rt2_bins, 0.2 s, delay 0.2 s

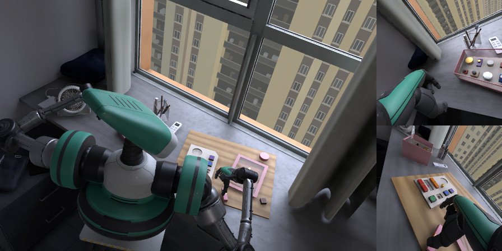R 325 -332 869, -7 15 -99, 90 44 0, 55, tips 15 -1 124, 15 95 126, 6 44 74, -10 41 66, -22 39 59. L 453 282 1030, 0 -1 -100, -99 -17 0, 23, tips 15 -21 124, 15 -73 126, 7 -44 74, -10 -40 66, -22 -39 60. Base. Camera -625 -201 2046, 74 5 -67, 18 -98 13

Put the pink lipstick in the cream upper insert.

0 125 120 123 133 131 116 108 128 128 128 128 128 128 128 128 128 128 128 128 128 128 128 128 128 128 128 128 128 192 128 128 128 128 128 128 128 128 128 128 128 128 128 128 128 128 128 128
